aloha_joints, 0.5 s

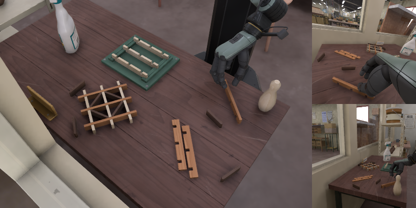R joints -38 -7 107 -41 -76 97, 512 174 74, 36 23 -90, 65 -76 7, 22, tips 19 36 148, 31 76 150, 8 76 149, -13 48 80. Torso joints 698. Base. Camera 1151 296 777, -50 -33 -80, -52 85 -2
[-0.669, -0.130, 1.869, -0.718, -1.324, 1.693, 0.19, 0.019, 0.036, 0.148, 0.031, 0.076, 0.150, 0.008, 0.076, 0.149, -0.013, 0.048, 0.080, 0.698, 0.000, 0.000, 0.000]

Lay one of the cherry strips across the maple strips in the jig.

[-0.696, -0.119, 1.816, -0.728, -1.308, 1.758, 0.19, 0.019, 0.036, 0.148, 0.031, 0.076, 0.150, 0.008, 0.077, 0.149, -0.013, 0.048, 0.079, 0.698, 0.000, 0.000, 0.000]
